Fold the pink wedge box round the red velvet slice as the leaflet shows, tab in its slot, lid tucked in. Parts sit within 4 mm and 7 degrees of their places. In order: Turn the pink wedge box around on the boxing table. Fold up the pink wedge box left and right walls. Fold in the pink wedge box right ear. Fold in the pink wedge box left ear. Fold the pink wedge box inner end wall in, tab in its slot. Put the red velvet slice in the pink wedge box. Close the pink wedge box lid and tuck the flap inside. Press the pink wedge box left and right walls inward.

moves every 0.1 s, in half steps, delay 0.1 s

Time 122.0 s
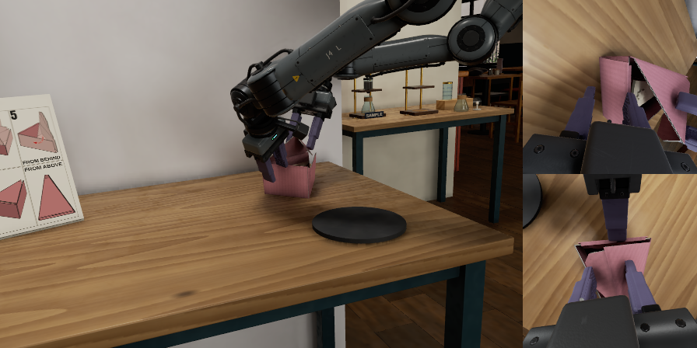C515 R515552502467589468411482543041e612497503 L501563491517583553561449561040e554478413

hold
R502502499
hold
hold
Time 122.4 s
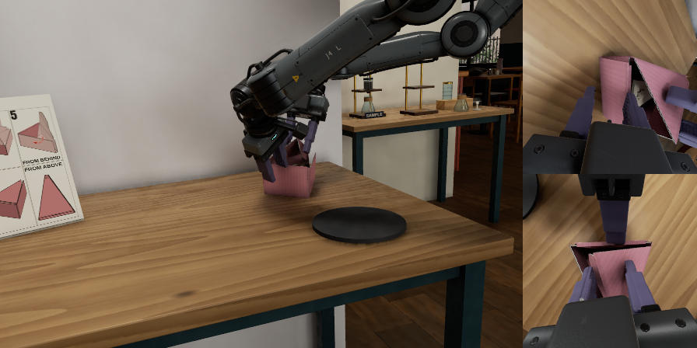C515 R513553502470590469409484539041e610495504 L501563491517583552561449561040e554479413

hold
hold
R505512496511494496500
R509520495523486492500
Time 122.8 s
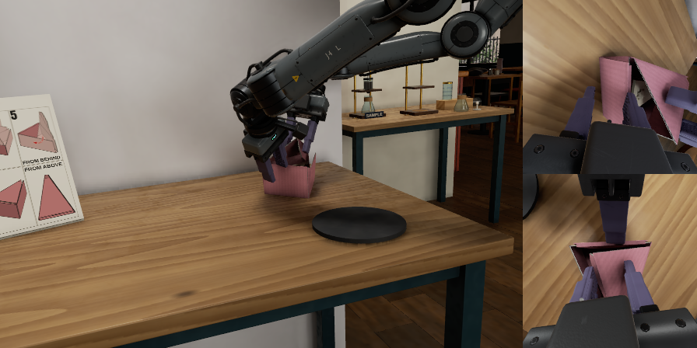C515 R513553502471591470409483538038e610495504 L501563491517583552561449561040e554479413

R513516496515484489500
R516510499501486483500
R520506502488488477500e456454508
R522504503481488475500
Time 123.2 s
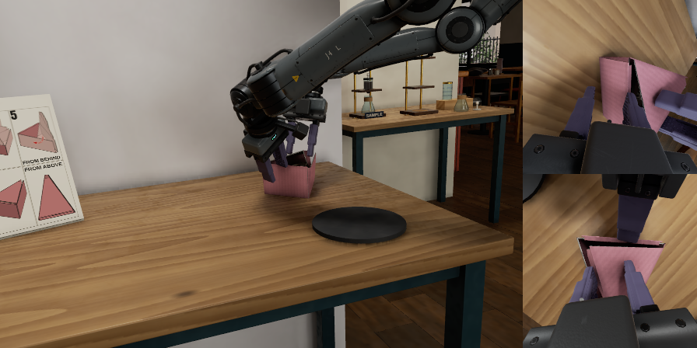C515 R516556502483595474404490527038e607492505 L501563491517583552561449561040e554479413

R519506500477490476503
R515508501477494480500 L504504499
R512506498484498489500 L505494496498502501500
L511484496498504501500
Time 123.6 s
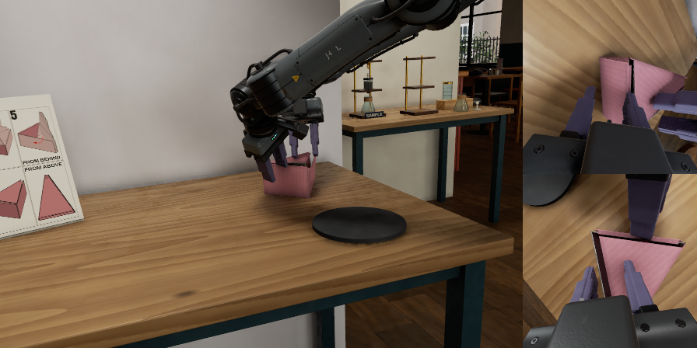C515 R519557502500591458403509520040e596477511 L501563491518583552561449561039e554479413

L521486506
L526494521500502500500
L520506521
L510514511
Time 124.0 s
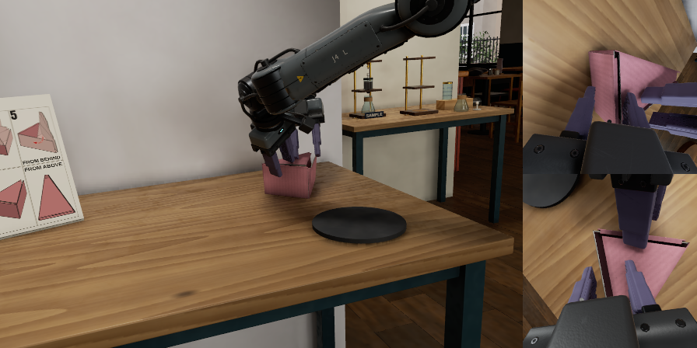C515 R519558502500590457403510520041e595475512 L505561493518584551562450560039e558483414

L503510503
hold
L500502500
hold
hold
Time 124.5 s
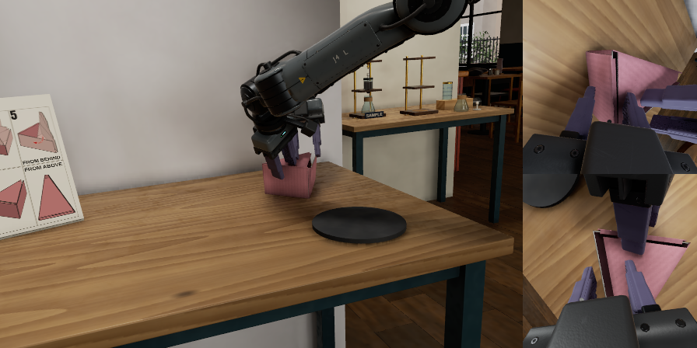C515 R519558502500590457403510520041e595475512 L506562494519584551562450560039e558482414

R500488506496504501540
R499478515491510505540
R501484527485518511540
R501496534480524515540
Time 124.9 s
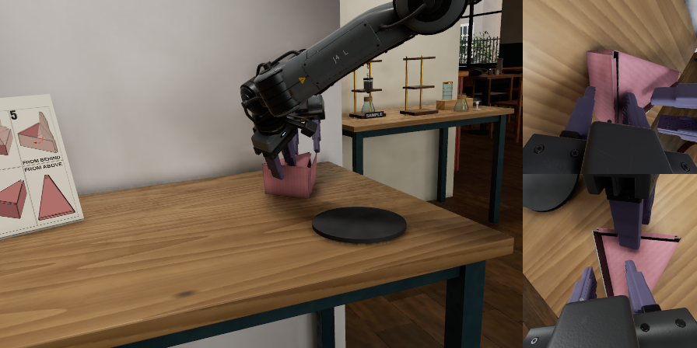C515 R519555504495588453404508525041e596476513 L506563494519584551562450560039e558482414

R502502537478526516540
R500500538478526518540
R500502538478526518540
R501510535480524515531
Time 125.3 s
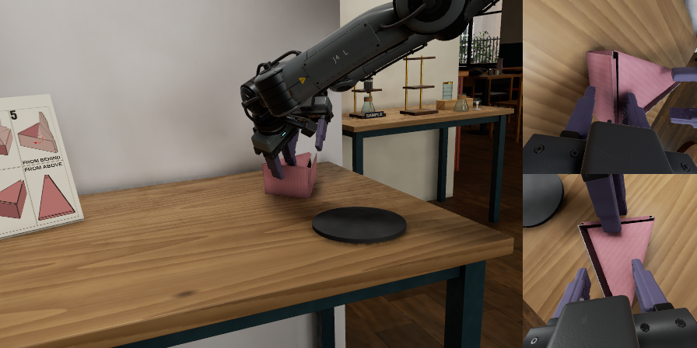C515 R519555512474578443410502543065e603482518 L506563494518584551562450560039e558482414

R499528523487516511500
R499548511
R497558503498502501500e494488508
R496554501e497498497
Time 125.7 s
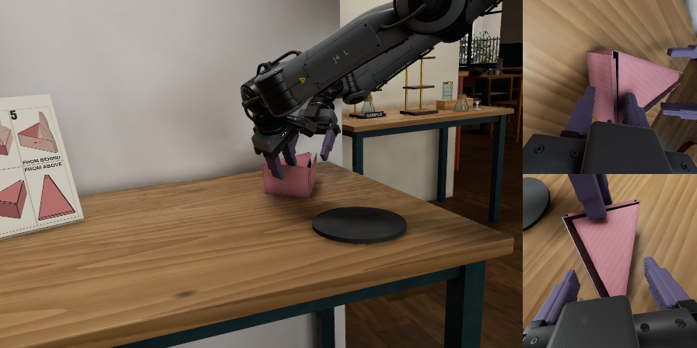C515 R519562517464571440414500551088e607483523 L506563494518584551562450560039e558482414

R501534496
hold
R499502503
hold
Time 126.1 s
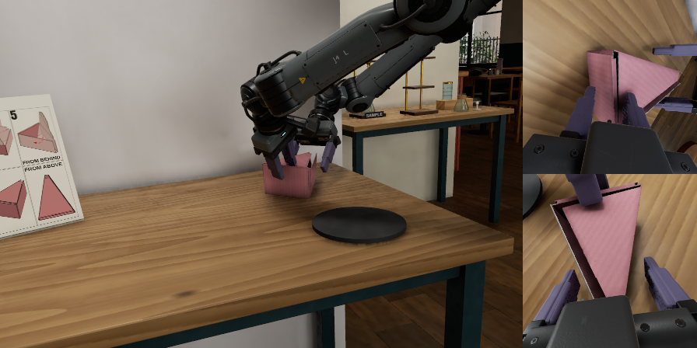C515 R519568517464571439414500552088e606483522 L506563494518584551562450560039e558482414

hold
R500500500500500500497
hold
hold
R500500500500500500497
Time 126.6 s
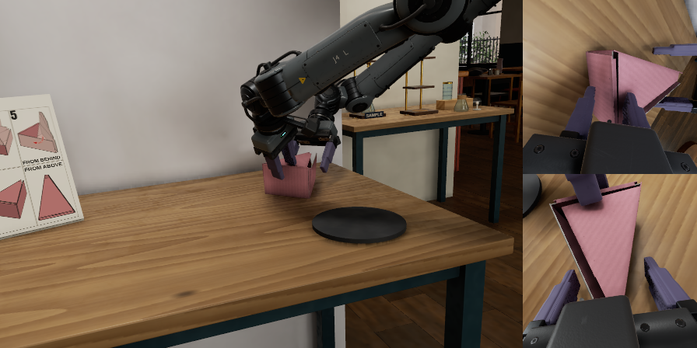C515 R519568517464571439414500552085e606483522 L506563494518584551562450560039e558482414

hold
R500500500500500500497
hold
R500500500500500500497
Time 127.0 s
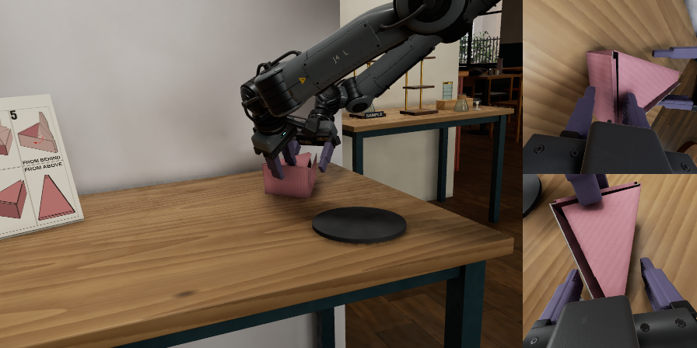C515 R519568517464571439414500552079e606483522 L506563494518584551562450560039e558482414

hold
R500500500500500500497
hold
R500500500500500500497
